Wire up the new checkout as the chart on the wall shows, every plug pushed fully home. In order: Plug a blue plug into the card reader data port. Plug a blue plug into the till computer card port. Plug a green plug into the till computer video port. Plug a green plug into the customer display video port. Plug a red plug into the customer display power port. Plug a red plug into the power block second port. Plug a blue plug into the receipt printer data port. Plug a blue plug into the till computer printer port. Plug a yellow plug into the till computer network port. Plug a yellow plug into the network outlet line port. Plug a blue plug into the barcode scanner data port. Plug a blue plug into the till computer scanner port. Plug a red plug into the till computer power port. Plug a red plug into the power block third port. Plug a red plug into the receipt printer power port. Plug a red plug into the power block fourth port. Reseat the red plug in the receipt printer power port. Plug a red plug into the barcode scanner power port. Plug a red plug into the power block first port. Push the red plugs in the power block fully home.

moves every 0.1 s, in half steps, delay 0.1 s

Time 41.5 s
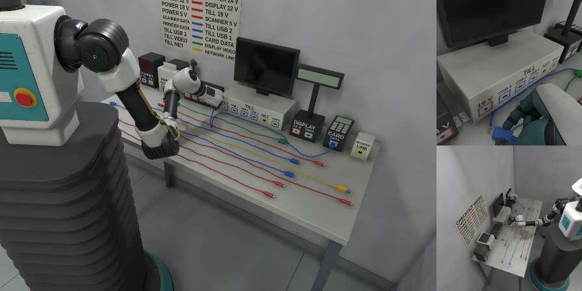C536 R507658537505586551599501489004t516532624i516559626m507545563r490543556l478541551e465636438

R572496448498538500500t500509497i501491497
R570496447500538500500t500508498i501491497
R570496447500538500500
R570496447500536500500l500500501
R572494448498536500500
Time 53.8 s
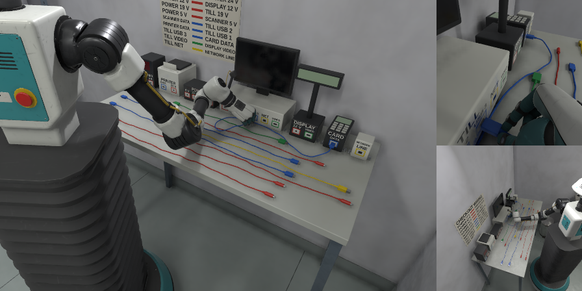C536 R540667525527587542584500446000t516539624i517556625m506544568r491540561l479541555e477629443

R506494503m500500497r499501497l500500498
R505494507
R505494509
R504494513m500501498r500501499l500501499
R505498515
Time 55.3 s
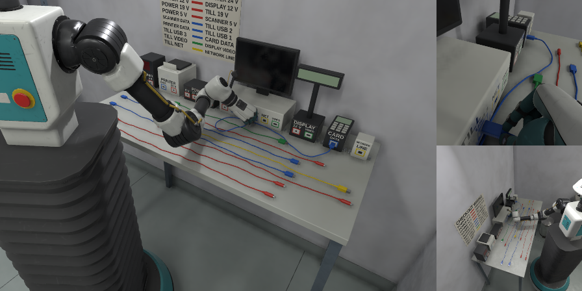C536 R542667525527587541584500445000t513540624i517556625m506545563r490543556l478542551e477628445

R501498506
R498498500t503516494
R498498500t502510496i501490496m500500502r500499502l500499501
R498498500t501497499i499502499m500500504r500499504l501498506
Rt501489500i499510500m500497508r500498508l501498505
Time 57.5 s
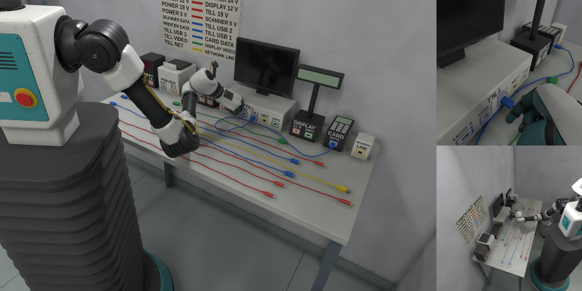C536 R522657531511587548598500478019t515523624i515571626m507543574r490540566l479539560e475632436

R431496536500458500500
R429498536502458500500
R429498536502460500500
R431496536500460500500
R430496538500458500500
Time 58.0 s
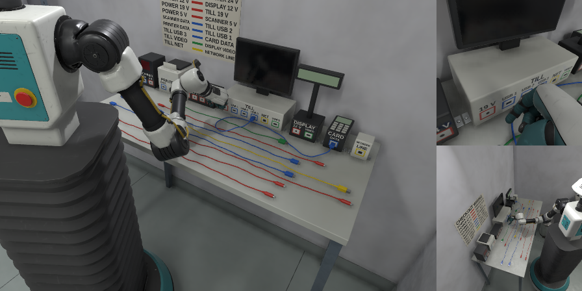C536 R502657542492587549598500518020t515523624i515571626m507543574r490540566l479539560e466636437

R430498538500458502500
R431498536500460502500
R431498536500460500500
R428502538502458500500
R430504538502458500500
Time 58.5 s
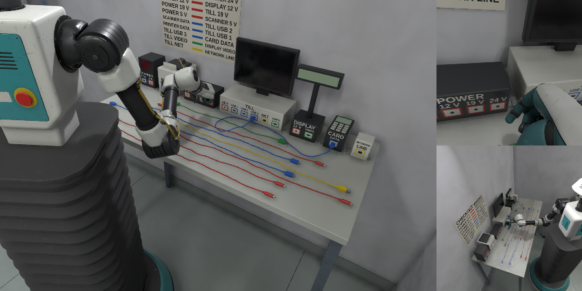C536 R486657550476587543588500548020t515523624i515571626m507543574r490540566l479539560e460637441

R431508536500458500500
R433508537500460500500
R430508538500460502500
R435508537500462502500
R457504523500474500500
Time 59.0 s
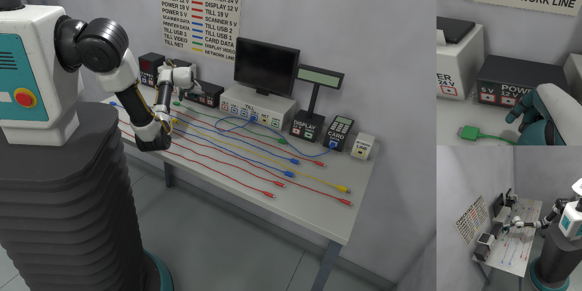C536 R468660560462587532564500576020t515523624i515571626m507543574r490540566l479539560e453637449

R483500507
hold
hold
hold
hold
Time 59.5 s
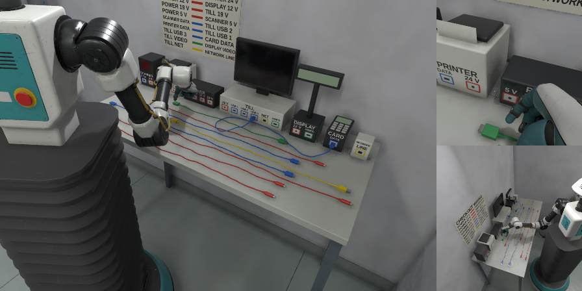C536 R462661563458587527555500583020t515523624i515571626m507543574r490540566l479539560e452636452

R499496496
hold
hold
hold
R491520519
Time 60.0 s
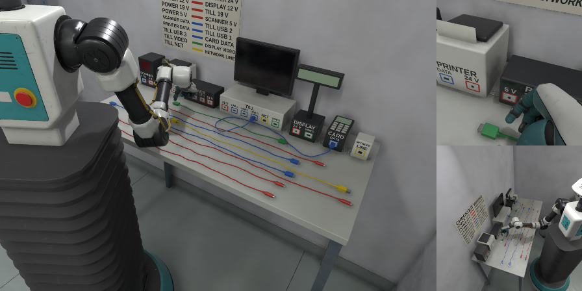C536 R463661563458587527555500583020t515523624i515571626m507543574r490540566l479539560e452637452

R483542538500498500500
R481546539
R485532526
R490524512
R491518503t500505501i500494500
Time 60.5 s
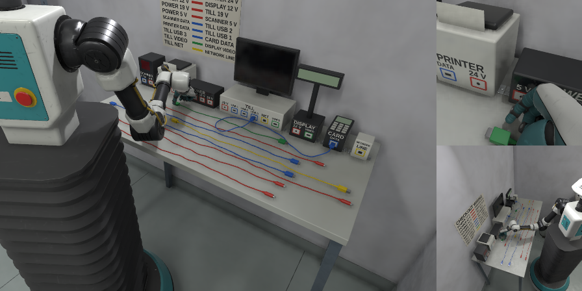C536 R460670570458587527554501584020t515523624i515571626m507543574r490540566l479539560e448635458

R494512499
R498506500t500505500i500494500
Rt500506500i500494500
R498502498i500494500
R498502498t499506500i501493500
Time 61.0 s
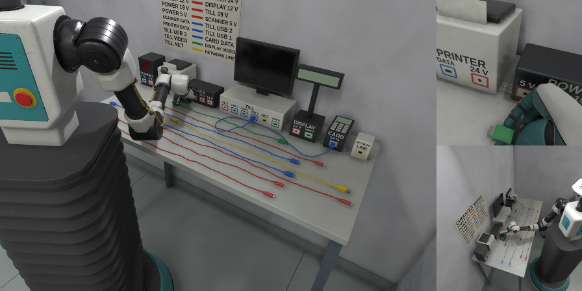C536 R459672570458587527555500584009t516529625i515563626m507543574r490540566l479539560e447635458

Rt499504499i501495499
Rt500511496i502489496m500500498r500500498l500500498
Rt500517494i502483494m500500497r500500497
Rt501519493i503483493m500500497r500500497l500500497
Rm500500497r500500497
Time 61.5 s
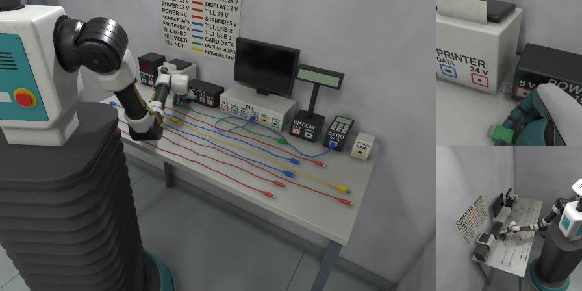C536 R459672570458587527555500584007t516530624i515561626m507544572r490540563l479539558e447635458

Rm500500497r500500497l501501498
Rt500518495i502483494m500500497r500500497l501501498
hold
Rm500500497r500500497l500500498
hold
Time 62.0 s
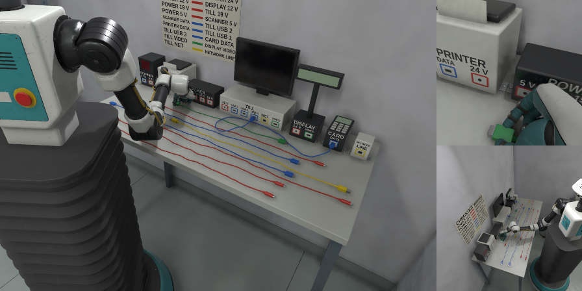C536 R459672570458587527555500584006t516531624i516561625m507544568r491540560l479540554e447635458

R499488496m500500497r499501498l500500498
R499468494
R513450484500508500500t501515496i502485495m500501497l500501498
R536450468500520500500t501509497i501490497r500501499
R559460452500530500500t501508498i501492498r500502499l500501499
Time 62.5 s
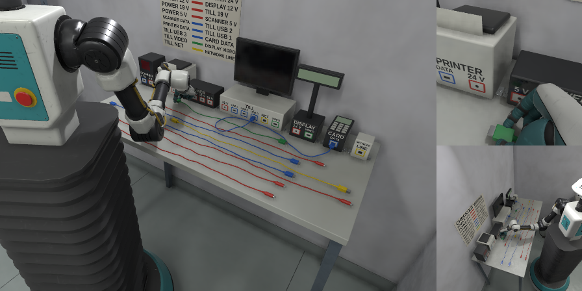C536 R461666568459587528558501582007t515531625i516561626m507544563r490541557l478541551e447635457

R573466444500536498500t501510497i501490497
R577474443500538498500t501512496i502488496
R577478443500538500500t501514496i502486495
R577482443500538500500t502515496i503485495
R577484443500538500500t502517495i503483494
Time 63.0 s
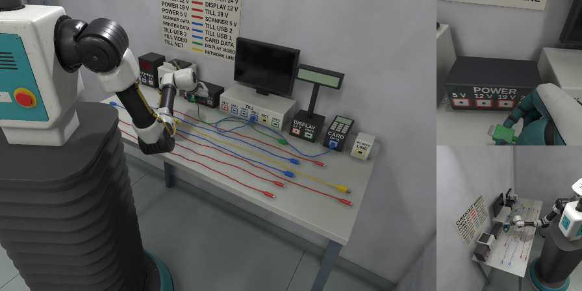C536 R481659555470587540581500559007t516531624i515561625m507545563r490542556l478542551e457637445

R579490443500538498500t502518494r500501499
R579494443500538498500t501515495i502485495
R579496443500538500500t501513496i502487496
R579496445500538500500t500511497i501488496
R579496445498538500500t500508498i501492498
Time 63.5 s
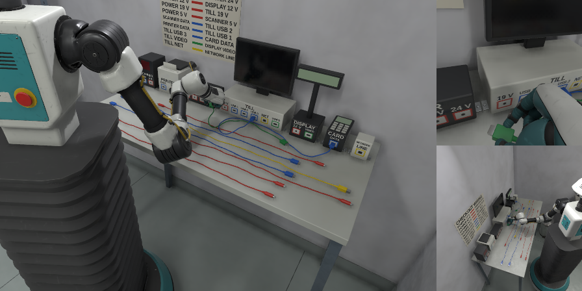C536 R504658539487586549597500526007t516531624i515562626m507545563r490543556l478542551e473633430

R579498443498538500500
R577496445500538498500t500509498i501491498
R579496445500540498500t500508498
R579496445500538500500t500509498
R579498445498538500500t500508498m500500501r500500501
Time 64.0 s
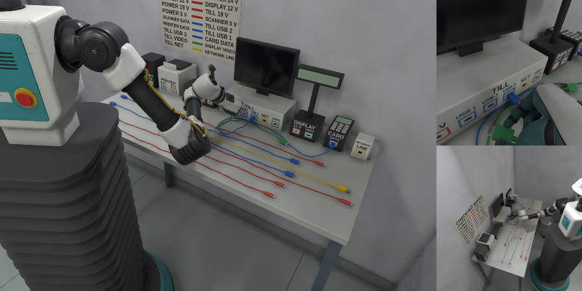C536 R523658526503587550600500495008t516531624i515562626m507545563r490543556l478542551e484627424

R575498446498538500500
R574496448498538498500
R572494450500536498500
R572494452500534500500
R572496452498534500500
